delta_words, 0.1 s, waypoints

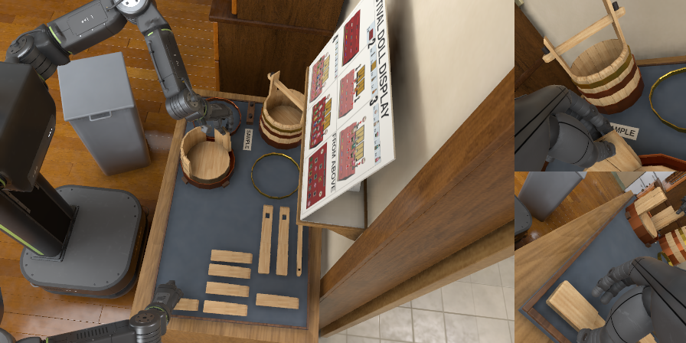R -163 1143 191, 16 99 -1, 6 0 100, 38, tips 13 14 105, 20 64 106, 5 65 105, -8 34 55, -18 33 50. L -28 1036 676, 18 97 -14, -73 3 -68, 2, tips 12 -31 105, 21 -45 106, 5 -46 106, -9 -36 47, -18 -35 43. Base. Camera 1183, 6 89 46, 100 -6 0

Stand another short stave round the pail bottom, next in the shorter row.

R right 2 down 13 away 2 tipaway 0 close 1t500500500i500500500m500500500r500502499l499499500 L down 16 close 2t501487496i498508497m500507497r500500500l501501501 B500500500
